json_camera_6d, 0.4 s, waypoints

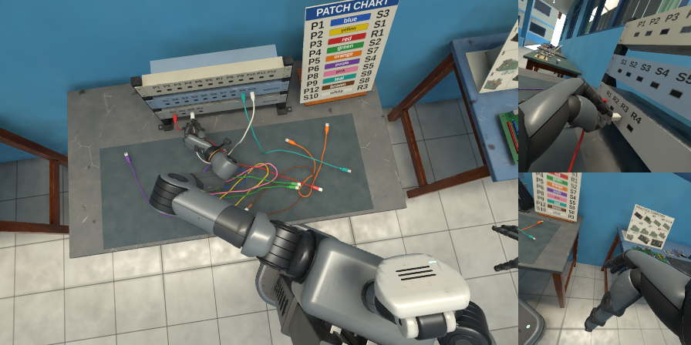R 731 232 941, -30 16 94, 20 -95 22, 96, tips 17 -13 122, 29 106 123, 6 107 125, -18 107 121. L -246 -186 1160, -18 -81 56, 96 -1 28, 0, tips 15 -39 124, 24 -49 124, 6 -52 125, -13 -40 64. Base. Camera 1196, 0 -21 -98
{"right": {"position": [0.731, 0.232, 0.941], "rotation": [-0.935, -0.251, -0.252, 0.196, -0.955, 0.223], "gripper": 0.096, "thumb": [0.017, -0.013, 0.122], "index": [0.029, 0.106, 0.123], "middle": [0.006, 0.107, 0.125], "ring": [-0.018, 0.107, 0.121]}, "left": {"position": [-0.246, -0.186, 1.160], "rotation": [0.222, -0.586, -0.780, 0.959, -0.012, 0.282], "gripper": 0.000, "thumb": [0.015, -0.039, 0.124], "index": [0.024, -0.049, 0.124], "middle": [0.006, -0.052, 0.125], "ring": [-0.013, -0.040, 0.064]}, "base": [0.000, 0.000, 0.000]}

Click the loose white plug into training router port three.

{"right": {"position": [0.732, 0.234, 0.941], "rotation": [-0.935, -0.250, -0.253, 0.196, -0.955, 0.222], "gripper": 0.096, "thumb": [0.017, -0.013, 0.122], "index": [0.029, 0.106, 0.124], "middle": [0.006, 0.107, 0.125], "ring": [-0.018, 0.107, 0.121]}, "left": {"position": [-0.245, -0.209, 1.170], "rotation": [0.215, -0.586, -0.781, 0.961, -0.013, 0.275], "gripper": 0.000, "thumb": [0.018, -0.048, 0.122], "index": [0.024, -0.046, 0.123], "middle": [0.006, -0.049, 0.123], "ring": [-0.013, -0.040, 0.064]}, "base": [0.000, 0.000, 0.003]}
